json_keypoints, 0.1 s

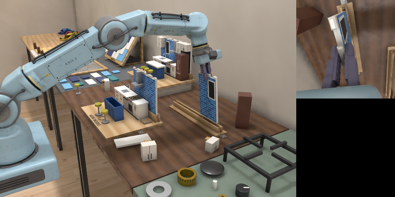R 769 -110 233, 12 -26 -96, -99 0 -12, 8. Base. Camera 88 -906 568, 44 82 -38, 88 -48 -2
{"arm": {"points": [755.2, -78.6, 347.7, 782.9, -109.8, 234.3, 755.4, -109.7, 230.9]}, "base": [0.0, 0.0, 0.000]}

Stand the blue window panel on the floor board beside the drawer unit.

{"arm": {"points": [746.2, -36.6, 351.3, 771.5, -67.3, 237.3, 745.9, -67.3, 234.5]}, "base": [0.0, 0.1, 0.000]}
